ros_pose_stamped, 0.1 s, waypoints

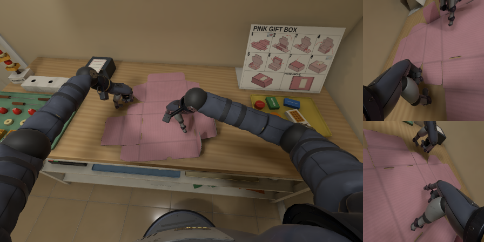R 523 -43 41, -6 -4 -100, 85 52 -8, 71, tips 15 -12 123, 21 104 125, 6 43 74, -11 56 98, -21 39 60. L 672 176 20, -3 5 -100, -44 90 6, 5, tips 16 -19 106, 20 -35 72, 6 -44 74, -10 -40 66, -21 -39 60. Base. Head -8 54. Camera 122 -10 602, 58 -8 -81, -14 -99 0
right_pose: {position: {x: 0.5230, y: -0.0430, z: 0.0412}, orientation: {x: -0.491, y: -0.870, z: 0.034, w: 0.017}}
right_gripper: {position: 0.0711}
right_thumb: {thumb_x: 0.0153, thumb_y: -0.0122, thumb_z: 0.1230}
right_index: {index_x: 0.0209, index_y: 0.1043, index_z: 0.1247}
right_middle: {middle_x: 0.0062, middle_y: 0.0435, middle_z: 0.0741}
right_ring: {ring_x: -0.0115, ring_y: 0.0556, ring_z: 0.0979}
right_little: {little_x: -0.0214, little_y: 0.0390, little_z: 0.0601}
left_pose: {position: {x: 0.6723, y: 0.1764, z: 0.0197}, orientation: {x: 0.227, y: -0.973, z: -0.028, w: 0.007}}
left_gripper: {position: 0.0053}
left_thumb: {thumb_x: 0.0161, thumb_y: -0.0192, thumb_z: 0.1060}
left_index: {index_x: 0.0201, index_y: -0.0352, index_z: 0.0721}
left_middle: {middle_x: 0.0062, middle_y: -0.0438, middle_z: 0.0743}
left_ring: {ring_x: -0.0097, ring_y: -0.0401, ring_z: 0.0663}
left_little: {little_x: -0.0215, little_y: -0.0391, little_z: 0.0598}
base: {forward: 0.0000, left: 0.0000, turn_left: 0.000}
head: {pan: -0.140, tilt: 0.944}

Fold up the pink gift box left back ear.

right_pose: {position: {x: 0.5235, y: -0.0413, z: 0.0156}, orientation: {x: -0.491, y: -0.870, z: 0.033, w: 0.017}}
right_gripper: {position: 0.0713}
right_thumb: {thumb_x: 0.0149, thumb_y: -0.0118, thumb_z: 0.1228}
right_index: {index_x: 0.0216, index_y: 0.1062, index_z: 0.1246}
right_middle: {middle_x: 0.0064, middle_y: 0.0437, middle_z: 0.0744}
right_ring: {ring_x: -0.0115, ring_y: 0.0616, ring_z: 0.1024}
right_little: {little_x: -0.0213, little_y: 0.0390, little_z: 0.0601}
left_pose: {position: {x: 0.6728, y: 0.1765, z: 0.0099}, orientation: {x: 0.228, y: -0.973, z: -0.027, w: 0.007}}
left_gripper: {position: 0.0055}
left_thumb: {thumb_x: 0.0160, thumb_y: -0.0191, thumb_z: 0.1060}
left_index: {index_x: 0.0193, index_y: -0.0353, index_z: 0.0727}
left_middle: {middle_x: 0.0059, middle_y: -0.0431, middle_z: 0.0746}
left_ring: {ring_x: -0.0098, ring_y: -0.0403, ring_z: 0.0657}
left_little: {little_x: -0.0206, little_y: -0.0383, little_z: 0.0603}
